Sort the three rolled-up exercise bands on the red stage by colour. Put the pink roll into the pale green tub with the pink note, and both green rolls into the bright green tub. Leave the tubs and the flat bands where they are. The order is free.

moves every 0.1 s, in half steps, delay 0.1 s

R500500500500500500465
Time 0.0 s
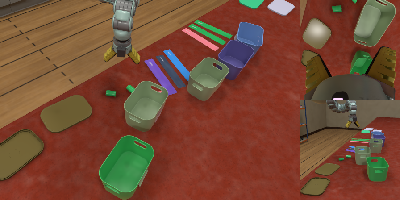C551 R486684447500600501600500499087e491637486

R512506502499508502500
R532516504496520503500
R551524507494528503500e505512523
R560526510489534503500e503522527
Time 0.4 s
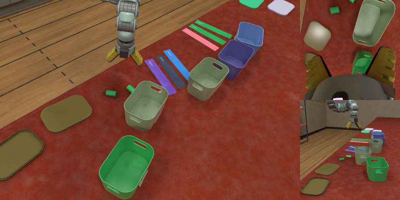C551 R490686448498600499599501489084e492637488

R566530518489536503500e505520528
R568530521490538501500e507518524
R566530525490538501500e509518521
R566530529490538501500e510520519
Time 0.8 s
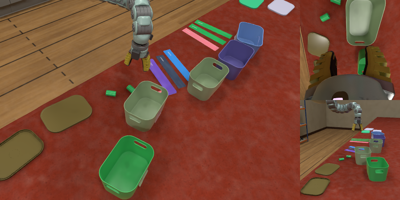C551 R505693452494600492592503461053e494642494

R567530537491538500500e511516517
R565530540491538500500
R562530541488538500500
R562530545489538499500
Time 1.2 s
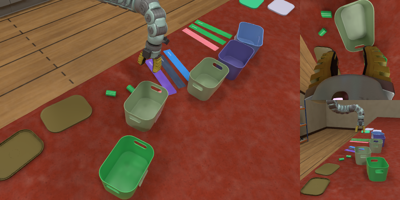C551 R519699460489599488578500437053e497644497

R561530552491538500500
R559530555491538500500
R557528559490538497500
R552530563490536497500
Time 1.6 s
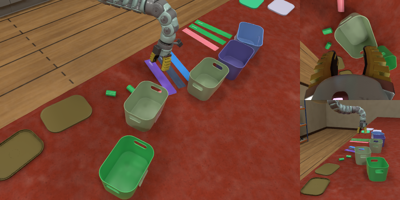C551 R530705470486598484561496421053e501645497

R545526559492532498500e536500483
R537522550494528499500
R525514534496520498500
hold
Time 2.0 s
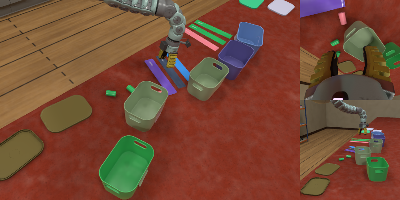C551 R539710482482597481542490410053e510644492

R502502505501504498500
hold
hold
hold
R501502498e498504499
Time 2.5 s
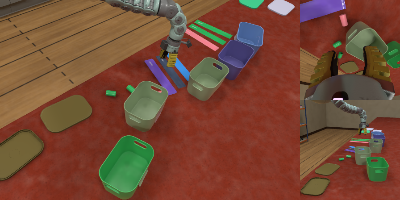C551 R539710482483597482540490409053e510644492

R501510498e497512501
R498522499e500522500
R500534500e501530498
R500546500e503538495
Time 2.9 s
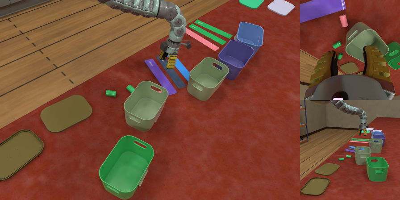C551 R539714482483597482540490409053e510646492

R500548500e502542496
R500542500e501540498
R502542501e501540498
R500542500e500542500
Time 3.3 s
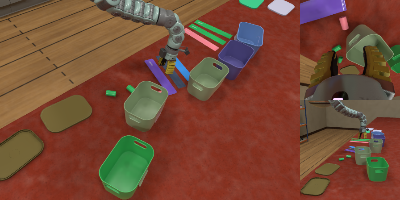C551 R539724482483597482540490409053e511657491

R500540500e499540502
R500534500e499536502
R500534500e500534500
R500532500e498534499
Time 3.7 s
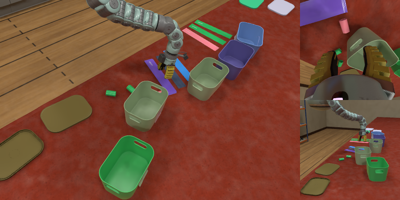C551 R539731482483597482540490409053e510663491

R500540500e500540500
R500542500e500540500
R500536500e500536500
R502536501e500538500
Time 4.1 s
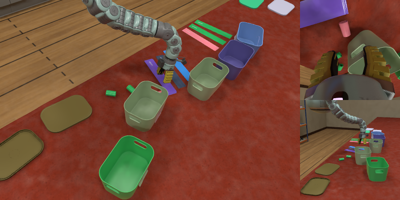C551 R539740482483597482540490409053e510671491

R500544500e500544500
R498542499e499542502
R500534500e499534502
R502530501e500530500
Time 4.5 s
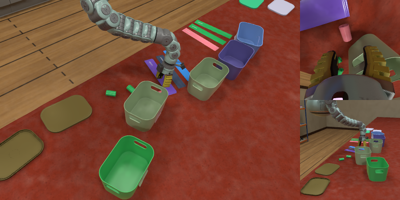C551 R539748482483597482540490409053e510681491

R500534500e500534500
R500534500e498536499
R500536500e497540501
R500534500e497542505
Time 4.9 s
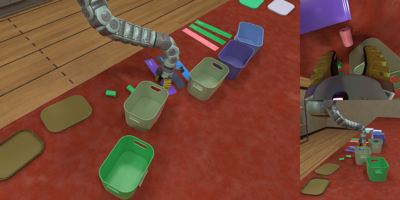C551 R539756482483597482540490409053e510688491

R499526497e495534504
R500514500e497520505
Re499506502
hold
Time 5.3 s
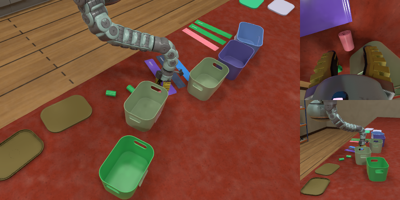C551 R539759482483597482540490409053e510693492

hold
hold
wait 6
R498522499
R498542499e511516488
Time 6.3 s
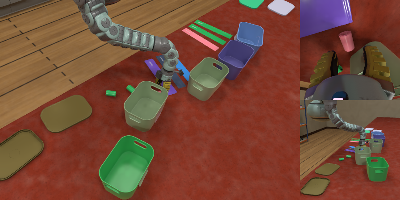C551 R539759482483597482540490409053e510693492

R499548497e514516487
R504542500e519508490
R500534500
R502524501
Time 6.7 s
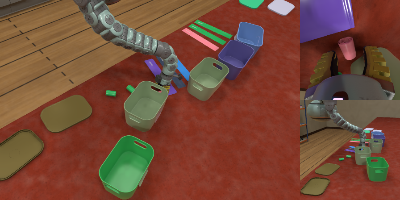C551 R539769482482597482540490409053e515695489

R500514500
hold
hold
R498502499500500500465
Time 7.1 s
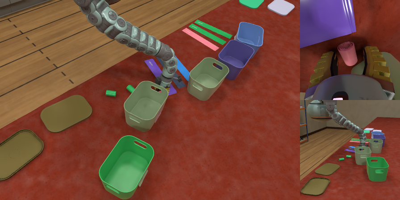C551 R539771482483597482540490409053e516695489

R498500499
hold
hold
hold
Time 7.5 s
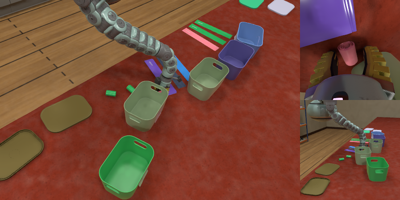C551 R539771482483597482540490409050e516695489

hold
hold
hold
hold
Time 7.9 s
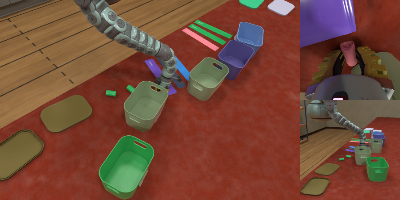C551 R539771482483597482540490409022e516695489

hold
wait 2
R500496500e503494499
R500484500e503482499
R500468500e502466501
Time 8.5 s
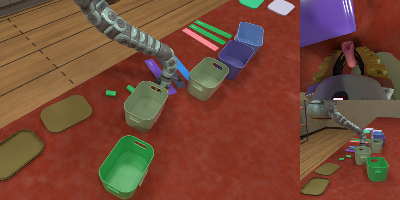C551 R539771482483597482540490409020e516693489

R500454500e498454499
R500444500e496450495
R498448499e496454495
R498454499e498456499
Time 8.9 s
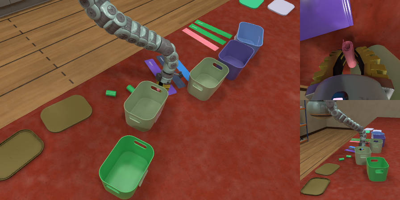C551 R539762482483597482540490409020e516686488

R500456500e500454500
R500460500e504458502
R500474500e504466505
hold
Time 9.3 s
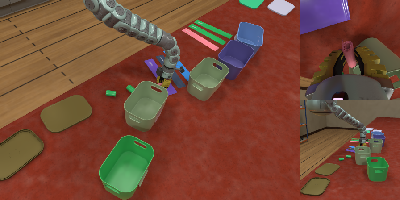C551 R539752482483597482540490409020e516675489

hold
hold
hold
hold
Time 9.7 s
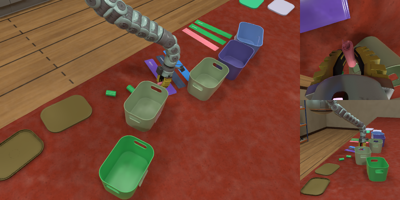C551 R539751482483597482540490409020e516675489

R507478513
R514454528
R521430541e499462518
R521420546501500498500e499458522
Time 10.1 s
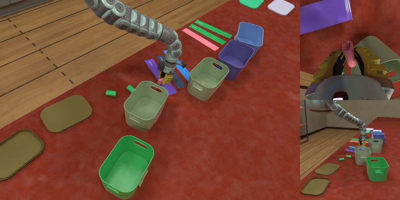C551 R541745486483597482540490409020e516673490

R520420529504502493500e482472524
R513430514510504490500e466486525
R506444497514504487500e462492523
R501460478517506482500e464496519
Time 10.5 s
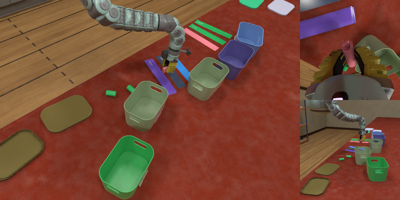C551 R544730492489599487538493408020e512667495

R494476460518506480500
R488490448516506479500
R484498439514506478500
R477506435515508476500
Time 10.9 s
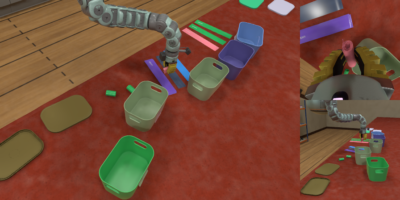C551 R543725482505600502533500406020e503667498

R474510431515508472500e470530479
R471510427516508467500e467542468
R470508426514506467500e463544459
R465510431514506467500e461538454
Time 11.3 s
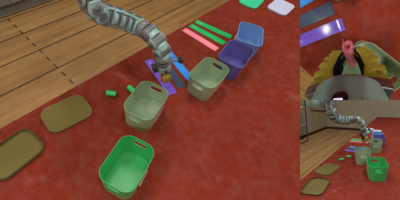C551 R537727467528595513528505404020e496674492

R463510434512506466500
R459512437512506466500
R458512440511506467500
R458508443508508468500
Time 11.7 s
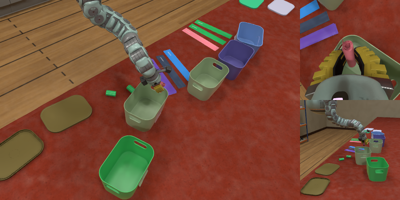C551 R529729453551584519525507403020e488680481

R461508454506508472500
R471506466504504477500
R486502481502502488500
hold
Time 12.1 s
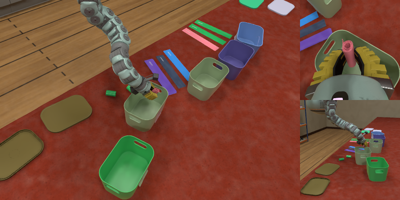C551 R522731446564574519522506403020e482684475

hold
R499500502500500500500
hold
R500502500
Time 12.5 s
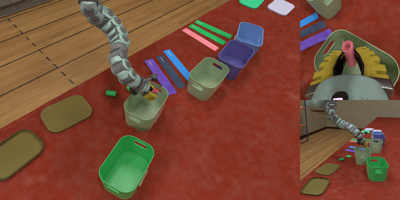C551 R522730446564574519522506403020e482684475

R498518499496496507500
R494538499494492515500
R490556501490488522500
R488566500487488525500
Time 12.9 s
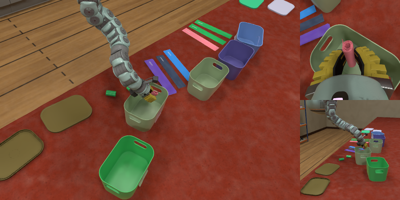C551 R522736446558579520526505403020e482685475

R487574502486486526500
R486574501485486528500
R486572501485484528500
R488570500486486526500
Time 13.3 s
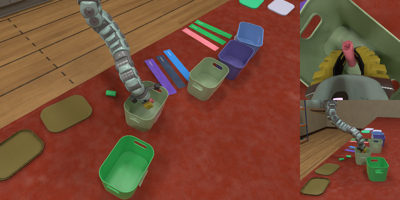C551 R519751446540590516535501406020e482689473

R491562500487488525500
R493552501488490521500
R493540501491492516500
R493530501494494511523
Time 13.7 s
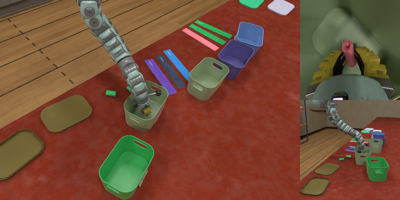C551 R517764446523597511543500410020e482692468

R498516499
R499506502498498504500
hold
R500500500500500500500
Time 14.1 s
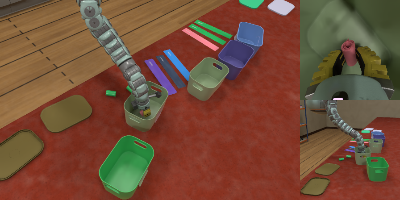C551 R517767446519598509546500411030e483692466

R498500499
hold
hold
hold
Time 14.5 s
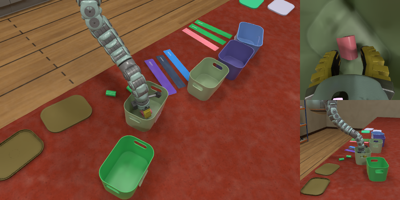C551 R516767446519598510545500411045e483692466

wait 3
R506474501505506491500
R512448500509512480500
R512430500513514473500
R513424501515516472500e503476524
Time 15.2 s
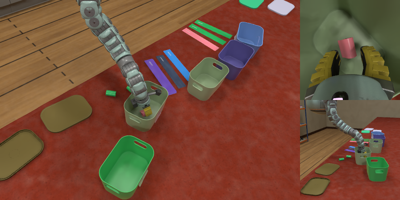C551 R518758446531594513539499408045e482691471

R514418499516516470500
R516418500517516468500
R513420501515516469500
R515426510515518469500
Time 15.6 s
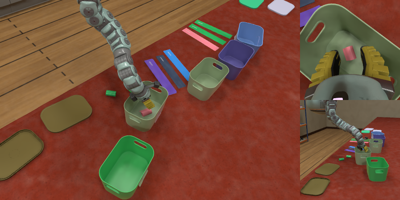C551 R521741445553583517528502404045e483685475

R509438525511524472500
R501456535505526478500
R497478530502518488500e493496551
Re482516524
